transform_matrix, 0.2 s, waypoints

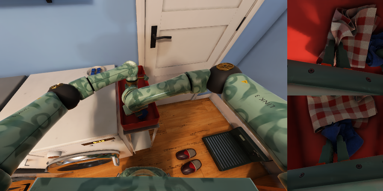R 439 40 810, 28 2 -96, 39 -92 9, 10. L 543 58 797, -13 -4 -99, -97 -19 13, 7. Base. Head 0 52. Camera 170 0 1297, 62 0 -78, 0 -100 0
right matrix: 0.878 0.386 0.282 0.439 0.396 -0.918 0.025 0.040 0.268 0.090 -0.959 0.810; gripper: 0.010
left matrix: 0.189 -0.974 -0.127 0.543 -0.982 -0.186 -0.035 0.058 0.011 0.132 -0.991 0.797; gripper: 0.007
base: 0.000 0.000 0.000
head: 0.001 0.902

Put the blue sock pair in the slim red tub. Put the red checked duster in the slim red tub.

right matrix: 0.878 0.387 0.280 0.439 0.396 -0.918 0.026 0.040 0.267 0.089 -0.960 0.808; gripper: 0.005
left matrix: 0.189 -0.973 -0.129 0.543 -0.982 -0.186 -0.036 0.058 0.011 0.133 -0.991 0.793
head: 0.004 0.902
